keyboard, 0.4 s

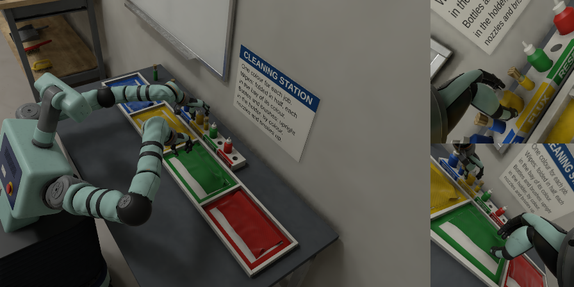R -64 908 917, 5 100 4, 81 -7 58, 27, tips 13 19 104, 18 59 105, 3 59 105. L -2 994 1240, 22 97 10, -92 24 -32, 50, tips 12 -8 105, 18 -70 105, 3 -71 105. Base. Camera 1066, 5 68 73, 100 -7 0

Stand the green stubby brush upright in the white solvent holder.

R> x1 L> a4 r49 w1 k1 q1
